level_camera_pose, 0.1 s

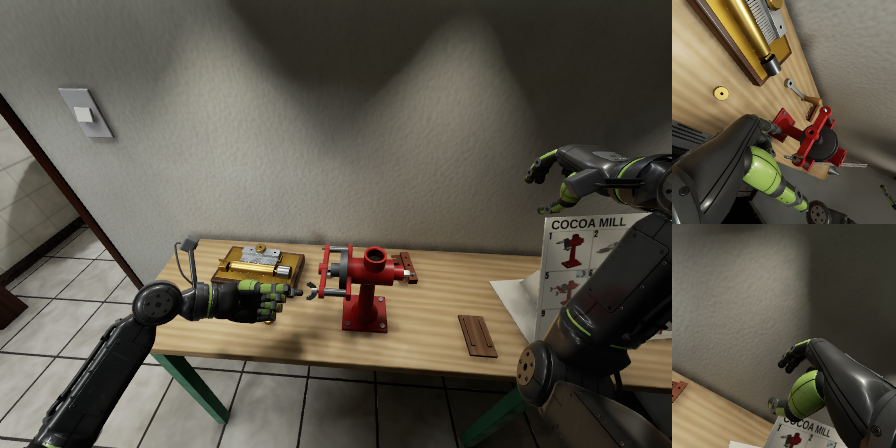R 365 257 398, 3 88 47, 6 -47 88, 46, tips 15 16 124, 24 77 126, 6 77 125, -10 40 66, -21 39 60. L -87 435 317, 100 -8 0, -7 -85 -52, 72, tips 15 13 123, 16 -105 124, 6 -43 74, -10 -40 66, -22 -39 59. Base. Head 4 40. Camera 605, 0 64 77, 100 0 0
R591564349503588547506453588046t500500500i500500500m500500500r500500500l500500500 L478609329600492500493415448072t500500500i500500500m500500500r500500500l500500500 B500500500 E500500

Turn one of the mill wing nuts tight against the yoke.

Rt500499500l500500499 L478608330600494498494410456072m500500499
